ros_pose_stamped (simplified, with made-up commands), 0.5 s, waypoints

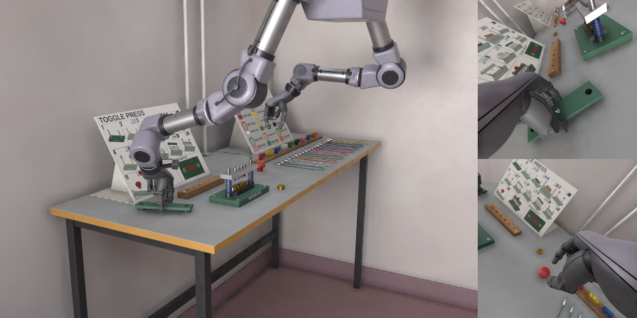R 352 -299 182, -4 13 -99, 96 26 0, 13, tips 15 27 125, 22 67 126, 5 43 74, -11 40 66, -27 38 59. L 443 267 20, 0 0 -100, -35 94 0, 38, tips 15 -20 124, 23 -73 125, 5 -73 125, -11 -40 66, -27 -38 60. Base. Camera -465 1410 496, 48 -85 -23, -87 -49 0
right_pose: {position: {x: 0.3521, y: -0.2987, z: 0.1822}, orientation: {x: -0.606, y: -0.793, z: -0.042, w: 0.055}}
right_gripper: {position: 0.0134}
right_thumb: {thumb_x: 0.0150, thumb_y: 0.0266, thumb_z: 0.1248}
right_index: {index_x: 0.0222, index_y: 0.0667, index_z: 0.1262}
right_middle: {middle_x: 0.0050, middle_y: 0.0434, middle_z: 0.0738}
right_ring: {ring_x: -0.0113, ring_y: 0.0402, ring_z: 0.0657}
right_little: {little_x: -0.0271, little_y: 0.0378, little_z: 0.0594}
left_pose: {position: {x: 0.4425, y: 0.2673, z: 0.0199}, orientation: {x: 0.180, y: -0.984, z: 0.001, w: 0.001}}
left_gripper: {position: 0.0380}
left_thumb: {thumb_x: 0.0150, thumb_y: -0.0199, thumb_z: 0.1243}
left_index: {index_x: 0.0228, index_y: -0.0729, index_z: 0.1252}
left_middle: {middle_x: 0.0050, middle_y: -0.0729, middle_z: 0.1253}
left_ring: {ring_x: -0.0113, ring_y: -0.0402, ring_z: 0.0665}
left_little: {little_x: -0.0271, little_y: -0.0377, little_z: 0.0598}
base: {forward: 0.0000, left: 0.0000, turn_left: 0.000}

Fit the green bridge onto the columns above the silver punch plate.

right_pose: {position: {x: 0.3522, y: -0.2988, z: 0.1823}, orientation: {x: -0.606, y: -0.793, z: -0.042, w: 0.055}}
right_thumb: {thumb_x: 0.0149, thumb_y: 0.0267, thumb_z: 0.1248}
right_index: {index_x: 0.0225, index_y: 0.0667, index_z: 0.1262}
right_middle: {middle_x: 0.0050, middle_y: 0.0434, middle_z: 0.0739}
right_ring: {ring_x: -0.0115, ring_y: 0.0402, ring_z: 0.0658}
right_little: {little_x: -0.0273, little_y: 0.0377, little_z: 0.0589}
left_pose: {position: {x: 0.4426, y: 0.2672, z: 0.0200}, orientation: {x: 0.180, y: -0.984, z: 0.001, w: 0.001}}
left_gripper: {position: 0.0195}
left_thumb: {thumb_x: 0.0173, thumb_y: -0.0502, thumb_z: 0.1156}
left_index: {index_x: 0.0219, index_y: -0.0592, index_z: 0.1218}
left_middle: {middle_x: 0.0050, middle_y: -0.0599, middle_z: 0.1204}
left_ring: {ring_x: -0.0114, ring_y: -0.0402, ring_z: 0.0613}
left_little: {little_x: -0.0271, little_y: -0.0378, little_z: 0.0563}
base: {forward: -0.0001, left: 0.0001, turn_left: 0.000}
